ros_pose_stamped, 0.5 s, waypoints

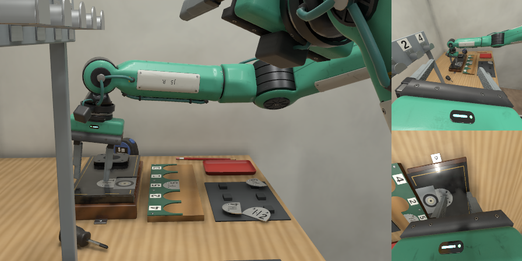R 795 -347 69, 12 1 -99, 99 8 12, 50. L 527 62 361, 41 -90 -15, -87 -34 -36, 110. Camera 569 556 356, 1 -98 -21, -100 -1 1
right_pose: {position: {x: 0.7951, y: -0.3467, z: 0.0694}, orientation: {x: 0.676, y: 0.735, z: 0.043, w: 0.042}}
right_gripper: {position: 0.0499}
left_pose: {position: {x: 0.5272, y: 0.0623, z: 0.3613}, orientation: {x: 0.552, y: -0.518, z: 0.605, w: 0.247}}
left_gripper: {position: 0.1100}

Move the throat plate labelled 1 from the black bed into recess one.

right_pose: {position: {x: 0.7922, y: -0.3466, z: 0.0596}, orientation: {x: 0.676, y: 0.735, z: 0.043, w: 0.042}}
left_pose: {position: {x: 0.5267, y: 0.0624, z: 0.3615}, orientation: {x: 0.551, y: -0.518, z: 0.606, w: 0.246}}
